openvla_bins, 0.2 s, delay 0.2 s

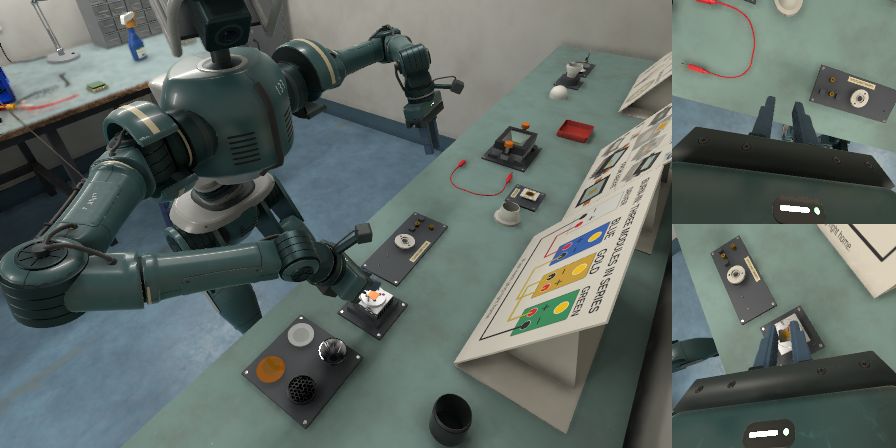R 62 105 741, 59 28 76, 56 54 -63, 18. L 239 -193 985, 31 82 48, -57 57 -60, 25. Base. Camera 671, -3 -75 -66

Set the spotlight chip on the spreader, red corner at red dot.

127 130 127 130 125 118 34 128 128 128 128 128 128 59 128 128 128
